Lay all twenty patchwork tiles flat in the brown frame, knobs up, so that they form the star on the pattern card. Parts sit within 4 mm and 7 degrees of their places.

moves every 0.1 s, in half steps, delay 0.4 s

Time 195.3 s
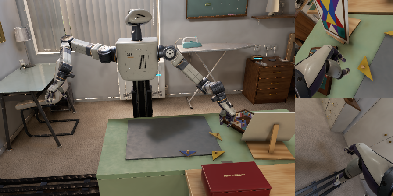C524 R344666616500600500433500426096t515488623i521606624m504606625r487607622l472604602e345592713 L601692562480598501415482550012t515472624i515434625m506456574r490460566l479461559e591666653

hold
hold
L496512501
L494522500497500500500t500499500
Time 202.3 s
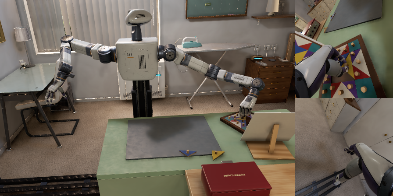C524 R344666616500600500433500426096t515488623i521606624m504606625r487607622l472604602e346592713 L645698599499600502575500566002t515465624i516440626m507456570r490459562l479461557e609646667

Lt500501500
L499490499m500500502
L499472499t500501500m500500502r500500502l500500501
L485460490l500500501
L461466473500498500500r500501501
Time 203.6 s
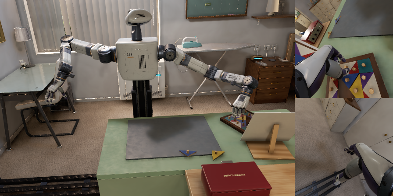C524 R344666616500600500433500426096t515488623i521606624m504606625r487607622l472604602e345592713 L624690583499600505568497574012t515472624i515434625m507456574r491460566l479461559e607649668

L429500410506470497500
L432500407504470496500
L435498405504470496500
L439500403504470496500
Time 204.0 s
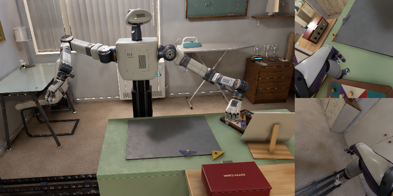C524 R344666616500600500433500426096t515488623i521606624m504606625r487607622l472604602e345592713 L609690567499600508553494585012t515473624i515434625m507456574r491460566l479461559e605651660

L443500399504470496500
L448500398504472496500
L451502398504474496500
L456504398504476496500
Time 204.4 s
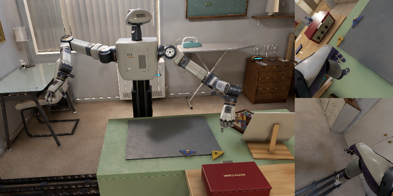C524 R344666616500600500433500426096t515488623i521606624m504606625r487607622l472604602e345592713 L596690548500599512534489593012t515473624i515434625m507456574r491460566l479461559e599654644

L462510407502480496500
L468512417502482496500
L481518439502488496500
L487522454501490499500
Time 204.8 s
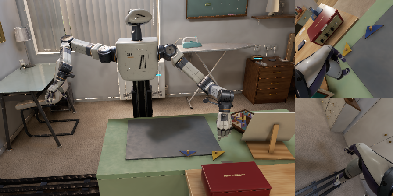C524 R344666616500600500433500426096t515488623i521606624m504606625r487607622l472604602e345592713 L587690530499599515518485597012t515473624i515434625m507456574r491460566l479461559e590654628

L492522474
hold
hold
hold
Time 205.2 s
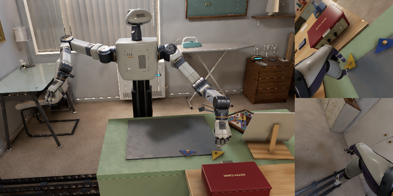C524 R344666616500600500433500426096t515488623i521606624m504606625r487607622l472604602e345592713 L581693514500599517506483598012t515473624i515434625m507456574r491460566l479461559e576649610

hold
hold
L500514500499500499500
L500526503497500497500t500499500
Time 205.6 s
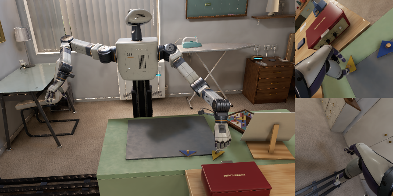C524 R344666616500600500433500426096t515488623i521606624m504606625r487607622l472604602e345592713 L580695513500599517505483598012t515473624i515434625m507456574r491460566l479461559e575648609

L500530506t501497500i501502500m500500499r499500499l500500499
L501522504t500495500i500504500m499500500r499500500l500500501
L500514503i500504500
L499510501t500496500i500504500m500500501r500500501l500500501
L499506501t500496500i500504500
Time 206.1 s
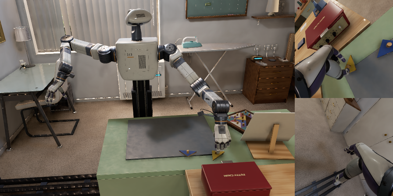C524 R344666616500600500433500426096t515488623i521606624m504606625r487607622l472604602e345592713 L580698513501599516505484599012t515472624i515434625m507456574r491460566l479461559e575650610

L500504500t500496500i500504500
Lt500496500i501504500
Lt500501500i500502500
Lt500498499i500502499m500500499r500500499l501500499
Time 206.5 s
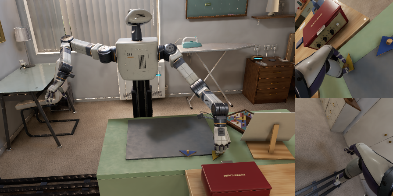C524 R344666616500600500433500426096t515488623i521606624m504606625r487607622l472604602e345592713 L580701513501599516505484599005t515467624i515439625m506456574r490460566l478461560e575651611

Lm500500498r500499498l501500498
Lt500495499i500503499m500500497r500500497
L500490500r500499498l500500498
L500470500m500500498r500500498
L507452513l500500499
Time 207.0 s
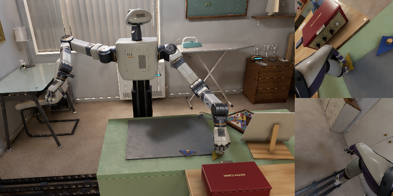C524 R344666616500600500433500426096t515488623i521606624m504606625r487607622l472604602e345592713 L580701513501599516505484599002t515466624i516441626m507456574r490460566l478461560e575651611

L516446534i501504499
L531452562499502499500
L543462583497502500500
L552478596496504501500
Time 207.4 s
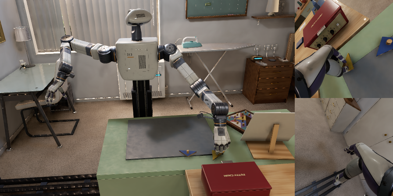C524 R344666616500600500433500426096t515488623i521606624m504606625r487607622l472604602e345592713 L580698513501599516505484599001t515464624i516441626m507456571r490460563l479461557e576650611

L559490601497504503500
L564496599496506501500
L568500598494506503500
L572500594494508503500
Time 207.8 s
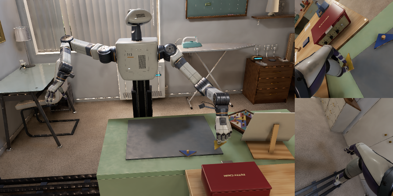C524 R344666616500600500433500426096t515488623i521606624m504606625r487607622l472604602e345592713 L587689526502599514506486599001t515464624i516441626m507456571r490460563l479461557e588654626

L575500588493506501500
L578498586493506501500
L581500583493508501500
L585500579494508500500
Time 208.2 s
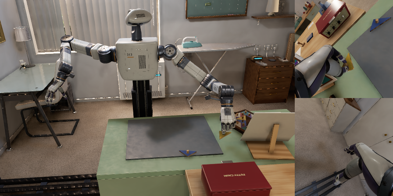C524 R344666616500600500433500426096t515488623i521606624m504606625r487607622l472604602e346592713 L599688546501600510510490599001t515465624i516441626m507456571r490460563l479461557e601653647

L590502575494506500500
L591500571494506500500
L593502566494506500500
L597502562t501497499
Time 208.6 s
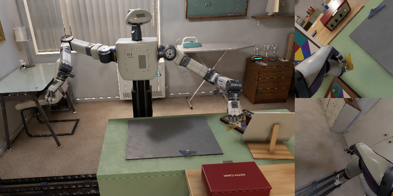C524 R344666616500600500433500426096t515488623i521606624m504606625r487607622l472604602e346592713 L615688563501600504515496599001t515465624i516441626m507456571r490460563l479461557e606649665

L597506557497504500500
L589510548
L574520537497502500500
L549528523
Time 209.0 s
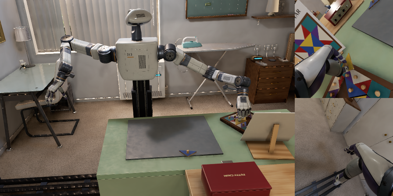C524 R344666616500600500433500426096t515488623i521606624m504606625r487607622l472604602e346592713 L631688575502600500519500598001t515465624i516441626m507456571r490460563l479461557e607649673

L524536511
L506530503
L500518500501500499500
hold
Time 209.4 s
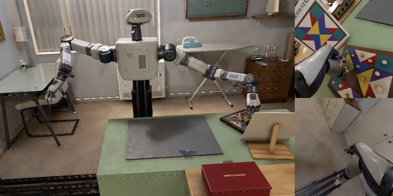C524 R344666616500600500433500426096t515488623i521606624m504606625r487607622l472604602e345592713 L649690585501600498521502598001t515465624i516441626m507456571r490460563l479461557e607648673

hold
hold
L497502500
L496506498500502500500
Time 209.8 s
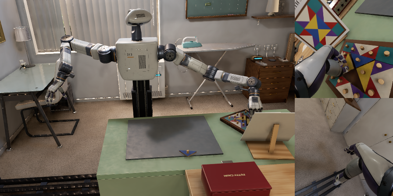C524 R344666616500600500433500426096t515488623i521606624m504606625r487607622l472604602e345592713 L652696586501600498521502598001t515465624i516441626m507456571r490460563l479461557e607649672

L497510500
L499512499
L500510497
L500508494
hold
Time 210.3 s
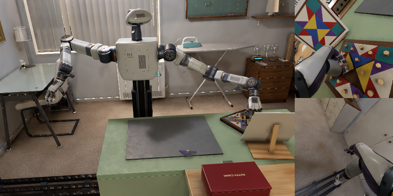C524 R344666616500600500433500426096t515488623i521606624m504606625r487607622l472604602e345592713 L652697586502600498522502598001t515465624i516441626m507456571r490460563l479461557e606649672

L500502497
hold
hold
hold
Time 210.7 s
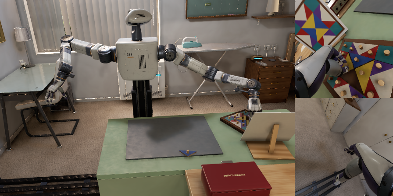C524 R344666616500600500433500426096t515488623i521606624m504606625r487607622l472604602e345592713 L652698586501600498522502598001t515465624i516441626m507456571r490460563l479461557e606650671

Lt501498500i500502500
Lt500499500i500501500
Lt500502500i500498500
Lt500504500i500496500
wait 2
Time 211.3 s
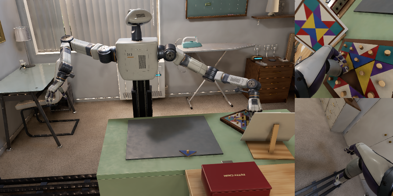C524 R344666616500600500433500426096t515488623i521606624m504606625r487607622l472604602e345592713 L652698586502600498522502598002t516465625i516441626m507456571r490460563l479461557e606650670

Lm500500502r500500502l500500501
Ll500500502
L500490500i499500500r500500502
L500470500m500500502r500500502
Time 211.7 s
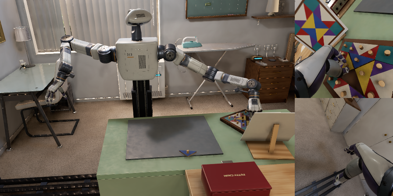C524 R344666616500600500433500426096t515488623i521606624m504606625r487607622l472604602e345592713 L652698586502600498522502598007t515469625i516437626m507456571r490460563l479461557e606650670

L485460490l501500501
L454464472500498500500
L426476454500496500500t500504500i500497500
L410488442501494501500
L403496438501494501500
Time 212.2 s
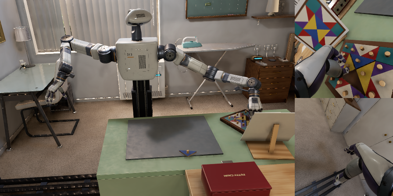C524 R344666616500600500433500426096t515488623i521606624m504606625r487607622l472604602e345592713 L651694585502600498522502598007t516469625i515437626m507456574r490460566l478461559e607649671

L399498436500492500500
L399498436499488501500
L400500438499486501500
L400500438499486501500
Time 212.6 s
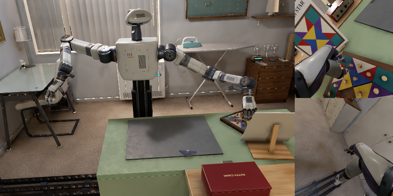C524 R344666616500600500433500426096t515488623i521606624m504606625r487607622l472604602e345592713 L637691576501600499519501598012t515472625i515435626m507456574r490460566l479461559e606650672

L400500438501486501500
L399500436500486503500
L401500436499484501500
L400500438499484501500
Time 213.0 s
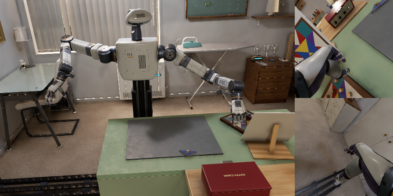C524 R344666616500600500433500426096t515488623i521606624m504606625r487607622l472604602e345592713 L616691563501600499511501599013t515473625i515434626m507456574r490460566l479461559e604653667

L401498439500484500500
L400500438500484500500
L399500436500484500500
L399500436501484501500
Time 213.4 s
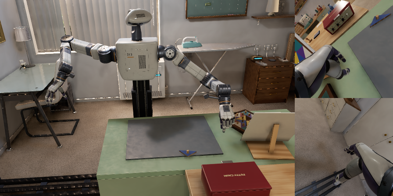C524 R344666616500600500433500426096t515488623i521606624m504606625r487607622l472604602e345592713 L594691549501600499499501600013t515473625i515434626m507456574r490460566l479461559e598659654

L400500438501486501500
L400502438500488500500
L403504441500488500500
L410506445500490500500
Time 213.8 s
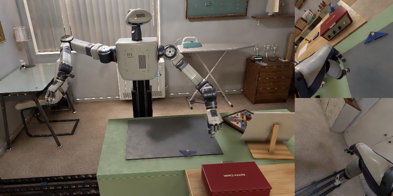C524 R344666616500600500433500426096t515488623i521606624m504606625r487607622l472604602e345592713 L574690536500600500487500599013t515473625i515434626m507456574r490460566l479461559e587665639

L421510451500492500500
L439514461500494500500
L457520472500496500500
L474518484
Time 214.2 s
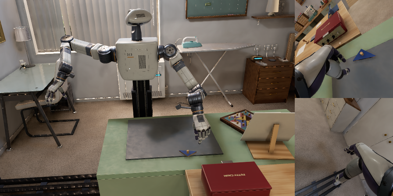C524 R344666616500600500433500426096t515488623i521606624m504606625r487607622l472604602e345592713 L556691525500600500480500598013t515473625i515434626m507456574r490460566l479461559e576667627

hold
L499502499
hold
L500500500500498500500
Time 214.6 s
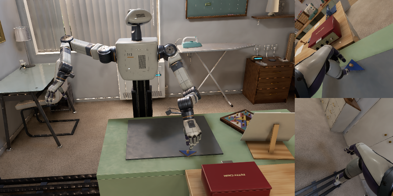C524 R344666616500600500433500426096t515488623i521606624m504606625r487607622l472604602e345592713 L544694518500600501476499597013t515473625i515434626m507456574r490460566l479461559e563667618

hold
hold
L500512500
L500522500497500500500t500498500i500502500
L500528500
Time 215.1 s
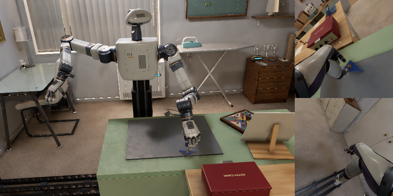C524 R344666616500600500433500426096t515488623i521606624m504606625r487607622l472604602e345592713 L544695517500600500475500597013t515473625i515434626m507456574r490460566l479461559e563667618

L499522499t500493500i501507500
L499516499i501507500
L500510500t500494500i501507500
L500506500t499495500i500507500
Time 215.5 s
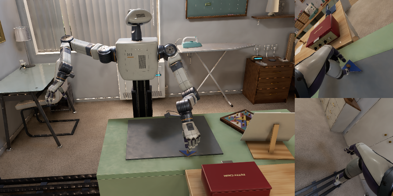C524 R344666616500600500433500426096t515488623i521606624m504606625r487607622l472604602e345592713 L544698517500600499475501597011t515472625i515435626m507456574r490460566l479461559e563668619

Lt500499499i500504499
L500502500t500497499i501505498m500500499r500500499l500500499
Li501505497m500500498r500500498l500500498
Li500502498m500500497
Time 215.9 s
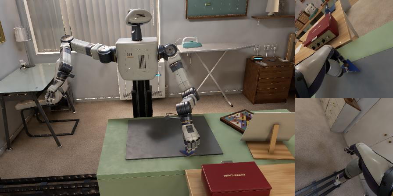C524 R344666616500600500433500426096t515488623i521606624m504606625r487607622l472604602e345592713 L544700517500600499475501597002t515466625i516442627m507456574r490460566l479461559e562669619

Lr500499498l500500498
hold
L500488500
L500468500
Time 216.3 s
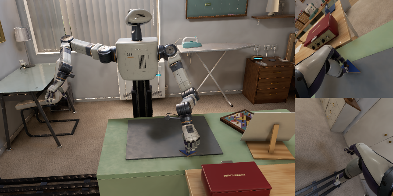C524 R344666616500600500433500426096t515488623i521606624m504606625r487607622l472604602e345592713 L544701517500600499475501597002t515468625i516444626m507456573r490460565l479461558e562669619

L513450507500502500500
L536446524500504500500
L562454543500506500500
L583466559500510500500
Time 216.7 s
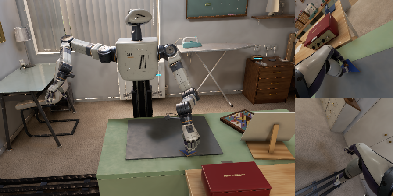C524 R344666616500600500433500426096t515488623i521606624m504606625r487607622l472604602e345592713 L544698517500600499475501597002t515467625i516443626m507456571r490459563l479461557e563668619

L596480566503514500500
L598492569503518500500
L597500568503522500500
L598502569501524499500
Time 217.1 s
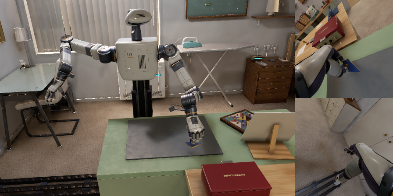C524 R344666616500600500433500426096t515488623i521606624m504606625r487607622l472604602e345592713 L554689525500600499480501598002t515467625i516443626m507456571r490459563l479461557e573667625

L601500569500526500500
L598500569501528501500
L600500568503530500500
L599500567503532500500
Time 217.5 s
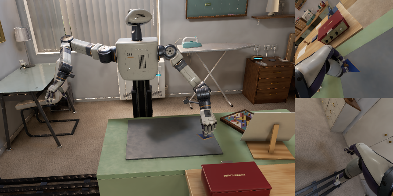C524 R344666616500600500433500426096t515488623i521606624m504606625r487607622l472604602e346592713 L571688537500600500492500600002t515467625i516443626m507456571r490459563l479461557e585665636

L597498568501532499500
L598500569501532499500
L598500569501530499500e521476546
L600500568501530501500
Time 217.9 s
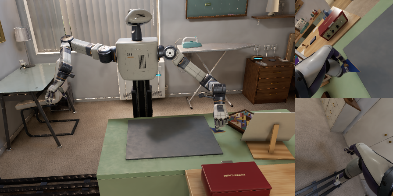C524 R344666616500600500433500426096t515488623i521606624m504606625r487607622l472604602e346592713 L591688551501600501511499599002t515467625i516443626m507456571r490459563l479461557e598658652

L598500569501530501500
L597500568503528500500
L598500569501526499500
L598502569501524499500
